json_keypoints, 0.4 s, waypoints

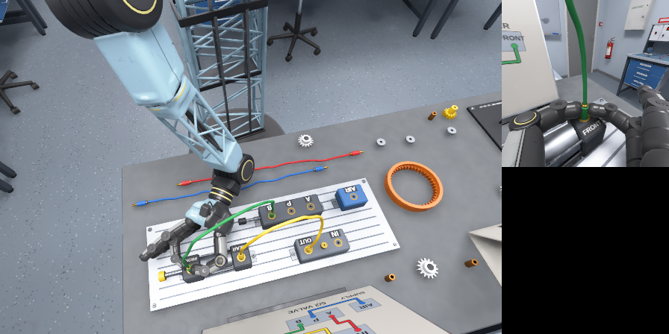R 724 -371 80, 69 -69 -20, -71 -71 1, 6, tips 0 -17 157, 30 99 175, 0 13 159, -30 108 170. Base. Camera 906 -273 781, -48 18 -86, 37 93 -2
{"arm": {"points": [640.6, -288.1, 103.6, 732.9, -362.0, 79.4, 714.6, -380.4, 79.6], "thumb": [0.0, -16.7, 156.9], "index": [30.3, 98.8, 175.3], "middle": [0.0, 12.6, 158.9], "ring": [-30.3, 108.3, 170.1]}, "base": [0.0, 0.0, 0.000]}

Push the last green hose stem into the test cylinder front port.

{"arm": {"points": [639.7, -287.6, 102.2, 730.1, -363.5, 77.9, 715.7, -377.9, 78.0], "thumb": [0.0, 0.4, 146.7], "middle": [0.0, -14.7, 141.1], "ring": [-30.3, 108.8, 170.1]}}
